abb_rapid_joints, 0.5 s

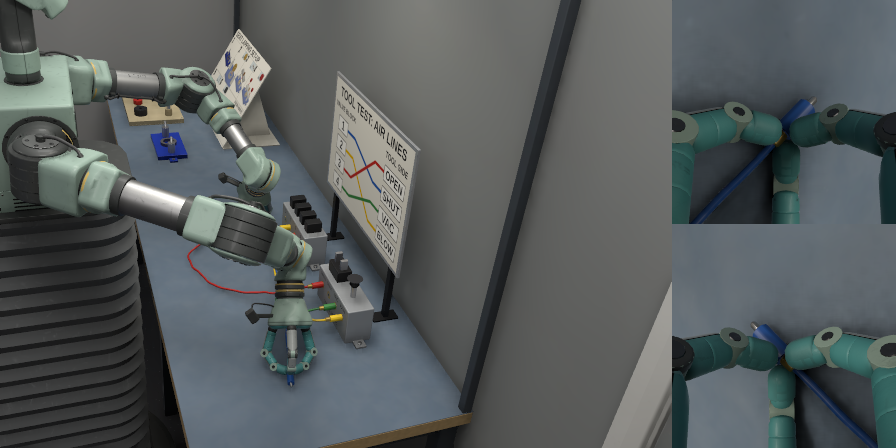R joints 86 38 -125 93 106 -110 21, 449 -402 7, -14 -62 -77, 17 75 -64, 8, tips 0 -13 132, 10 4 133, -11 4 133. L joints 81 18 -117 80 107 -117 15, 529 251 7, 5 64 -77, 5 77 64, 8, tips 0 13 132, 11 -4 132, -10 -4 133. Torso joints 429. Base. Camera 102 -1358 974, 34 79 -52, 94 -34 9
T_ROB_R: MoveAbsJ [85.6,38.3,-125.4,93.0,106.5,-109.8,20.8], vmax, fine, tool0;
T_ROB_R: g_MoveTo 7.7;
T_ROB_R: Set_thumb [0.0,-13.1,131.9];
T_ROB_R: Set_index [10.2,4.0,132.9];
T_ROB_R: Set_middle [-10.7,4.4,132.6];
T_ROB_L: MoveAbsJ [80.6,18.2,-116.5,80.1,106.6,-117.2,14.8], vmax, fine, tool0;
T_ROB_L: g_MoveTo 7.8;
T_ROB_L: Set_thumb [0.0,13.1,131.7];
T_ROB_L: Set_index [11.1,-4.2,132.5];
T_ROB_L: Set_middle [-10.1,-4.0,132.5];
Set_torso [429.5];
Set_base [0.0,0.0,0.0];

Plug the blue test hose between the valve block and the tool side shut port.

T_ROB_R: MoveAbsJ [85.1,38.1,-125.4,92.3,106.2,-109.5,20.4], vmax, fine, tool0;
T_ROB_R: g_MoveTo 0.0;
T_ROB_R: Set_thumb [0.0,-6.4,128.6];
T_ROB_R: Set_index [0.6,1.0,125.2];
T_ROB_R: Set_middle [-0.7,0.7,126.0];
T_ROB_L: MoveAbsJ [80.1,18.1,-116.5,79.4,106.2,-116.8,14.4], vmax, fine, tool0;
T_ROB_L: g_MoveTo 0.0;
T_ROB_L: Set_thumb [0.0,6.9,129.4];
T_ROB_L: Set_index [1.6,-1.5,125.9];
T_ROB_L: Set_middle [-1.5,-1.2,125.9];
